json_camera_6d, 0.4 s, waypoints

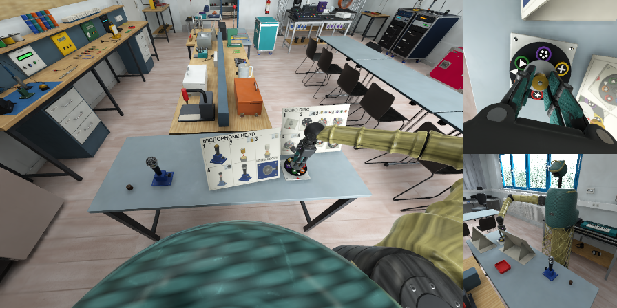R 386 45 891, 0 64 77, 8 -76 64, 27. Base. Head -10 50. Camera 1653, 0 -64 -77
{"arm": {"position": [0.386, 0.045, 0.891], "rotation": [-0.997, -0.058, 0.053, 0.078, -0.763, 0.641], "gripper": 0.027}, "base": [0.000, 0.000, 0.000], "head": [-0.176, 0.873]}

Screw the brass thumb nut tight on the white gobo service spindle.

{"arm": {"position": [0.384, 0.044, 0.891], "rotation": [-0.632, -0.594, 0.498, 0.775, -0.485, 0.405], "gripper": 0.000}, "base": [0.000, 0.000, 0.001], "head": [-0.175, 0.872]}
